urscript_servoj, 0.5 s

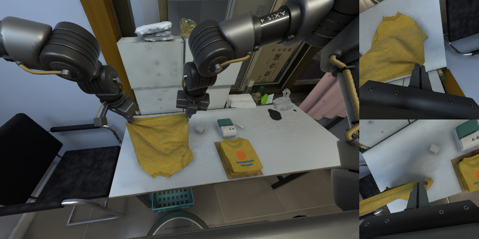R joints 125 13 -110 115 -65 11 21, 496 -80 300, 26 5 -96, -15 -98 -10, 2. L joints 126 25 -112 122 -67 9 155, 492 160 299, 26 -5 -96, 51 85 10, 2. Torso joints 701. Base. Camera 131 -7 649, 70 -7 -71, -9 -100 0
servoj([2.1830, 0.2348, -1.9123, 2.0153, -1.1407, 0.1878, 0.3664]) # right
rq_move(250) # right
servoj([2.2031, 0.4375, -1.9502, 2.1336, -1.1663, 0.1644, 2.6972]) # left
rq_move(250) # left
set_torso([0.701])
set_base([0.000, 0.000, 0.0000])

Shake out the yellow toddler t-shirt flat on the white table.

servoj([2.0553, 0.2097, -1.9978, 1.8271, -1.0895, 0.0630, 0.1980]) # right
rq_move(255) # right
servoj([2.0707, 0.4051, -2.0276, 1.9414, -1.1051, 0.0260, 2.5997]) # left
rq_move(255) # left
set_base([0.000, 0.000, 0.0001])
